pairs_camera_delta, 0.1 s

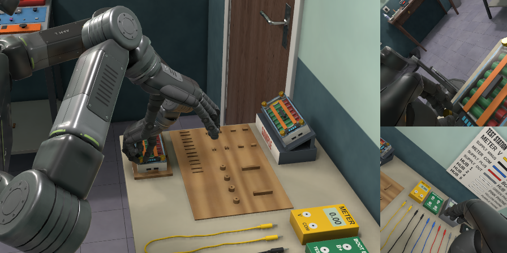R -21 6 950, 0 85 52, 98 -10 16, 96, tips 15 -12 123, 21 106 124, 4 106 125, -13 107 122, -28 104 102. L -130 82 1414, -1 86 52, 99 8 -11, 6, tips 17 -36 124, 24 -58 125, 6 -56 125, -10 -43 56, -22 -41 51. Base. Camera 856, 0 -85 -52

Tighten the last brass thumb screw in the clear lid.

R: position x=-1 y=-1 z=+1 | L: position x=+0 y=-1 z=+1 rotation rx=+0.0 ry=+4.2 rz=+2.6 grip=-6 thumb thumb_x=-3 thumb_y=-6 thumb_z=-2 index index_x=-1 index_y=+4 index_z=-1 middle middle_x=+1 middle_y=+2 middle_z=-1 ring ring_x=+0 ring_y=+0 ring_z=+0 little little_x=+0 little_y=+0 little_z=-1 | base forward=+0 left=+0 turn_left=+0.0
